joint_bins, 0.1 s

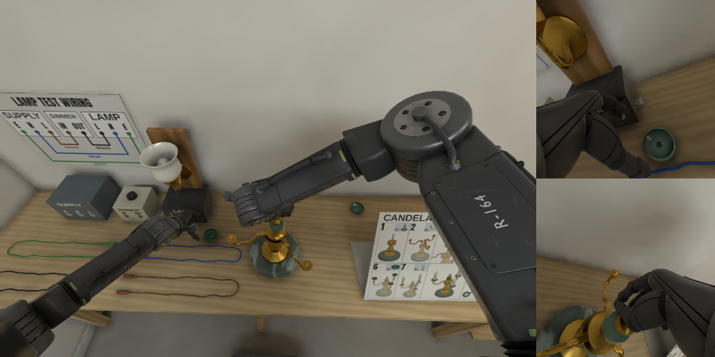R joints 96 1 -125 100 62 -81 144, 474 6 1044, 1 2 -100, 81 -58 0, 0, tips 20 44 98, 23 48 105, 2 50 105, -8 36 47, -18 35 43. L joints 14 44 -42 86 21 -36 64, 515 268 880, 8 -30 -95, -96 -27 1, 70, tips 12 2 105, 20 -80 105, 5 -80 106, -8 -34 55, -18 -32 50. Torso joints 919. Base. Head 3 49. Camera 137 7 1586, 65 3 -76, 5 -100 0

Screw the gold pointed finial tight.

128 128 128 127 128 128 128 0 128 128 128 128 128 128 128 128 128 128 128 128 128 128 128 128 128 128 128 128 128 128 219 128 128 128 128 128 128 128 128 128 128 128 128 128 128 128 128 128 128 128 128 128
